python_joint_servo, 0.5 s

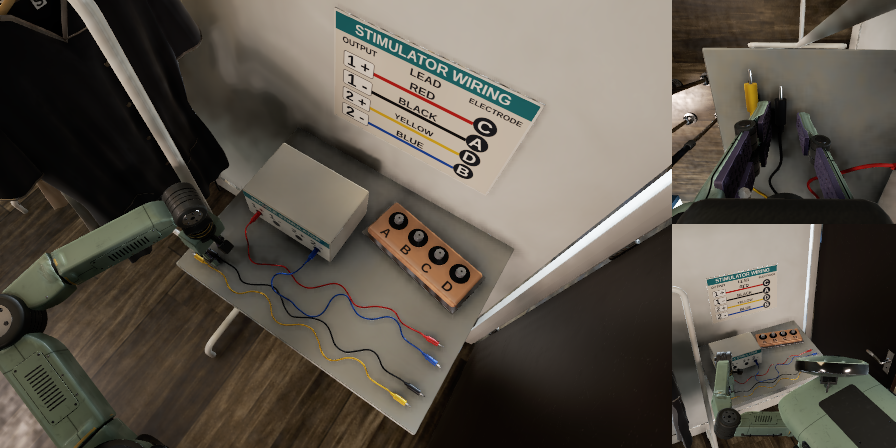R joints -76 105 86 105 74 90 68, 675 176 20, 0 0 -100, 99 -14 0, 28. Torso joints 591. Base. Camera 441 -267 1020, 39 19 -90, 44 -90 0
arm.servo_j([-1.319, 1.840, 1.501, 1.834, 1.291, 1.567, 1.185])
arm.gripper.move(0.028)
torso.move(0.591)
base.move(0.000, 0.000, 0.000)

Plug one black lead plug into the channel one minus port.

arm.servo_j([-1.320, 1.841, 1.502, 1.834, 1.291, 1.567, 1.178])
arm.gripper.move(0.000)
